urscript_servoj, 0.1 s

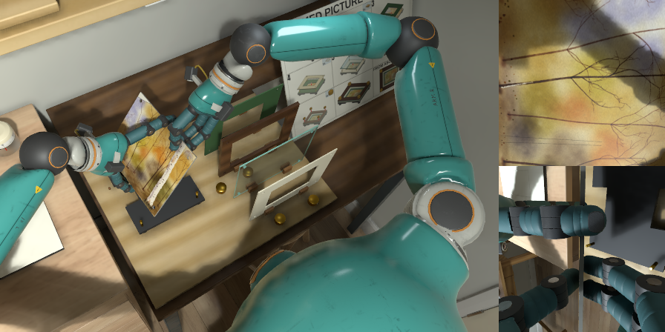R joints 114 61 -74 106 122 -53 148, 464 34 1009, -7 67 -74, 7 -74 -67, 0, tips 0 -8 145, 12 7 147, -12 5 146. L joints 86 72 -54 107 -65 55 -34, 505 80 951, 6 -72 -69, 12 -68 72, 126, tips 0 89 137, 12 -88 138, -12 -89 137. Torso joints 407. Base. Camera 63 218 1728, 36 -34 -87, -54 -83 10
servoj([1.9920, 1.0579, -1.2987, 1.8443, 2.1282, -0.9314, 2.5850]) # right
rq_move(255) # right
set_thumb([0.000, -0.008, 0.145]) # right
set_index([0.012, 0.007, 0.147]) # right
set_middle([-0.012, 0.005, 0.146]) # right
servoj([1.4996, 1.2563, -0.9450, 1.8759, -1.1261, 0.9614, -0.6008]) # left
rq_move(0) # left
set_thumb([0.000, 0.089, 0.137]) # left
set_index([0.012, -0.088, 0.138]) # left
set_middle([-0.012, -0.089, 0.137]) # left
set_torso([0.407])
set_base([0.000, 0.000, 0.0000])

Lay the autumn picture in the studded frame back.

servoj([1.9929, 1.0596, -1.3004, 1.8485, 2.1227, -0.9260, 2.5888]) # right
set_thumb([0.000, -0.010, 0.145]) # right
set_index([0.012, 0.009, 0.147]) # right
set_middle([-0.012, 0.007, 0.146]) # right
servoj([1.5008, 1.2553, -0.9461, 1.8753, -1.1274, 0.9623, -0.5999]) # left
set_thumb([0.000, 0.084, 0.140]) # left
set_index([0.012, -0.084, 0.140]) # left
set_middle([-0.012, -0.086, 0.139]) # left
